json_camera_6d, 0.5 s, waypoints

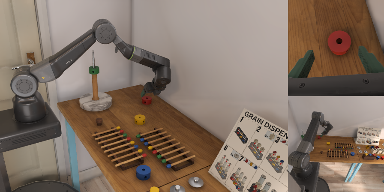R 32 -14 1664, -31 39 87, 90 -16 40, 82. Camera 800, 2 -90 -44
{"arm": {"position": [0.032, -0.014, 1.664], "rotation": [-0.294, -0.905, 0.307, 0.904, -0.160, 0.396], "gripper": 0.082}}

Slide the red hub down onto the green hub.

{"arm": {"position": [0.040, -0.009, 1.668], "rotation": [-0.281, -0.907, 0.312, 0.915, -0.156, 0.371], "gripper": 0.082}}
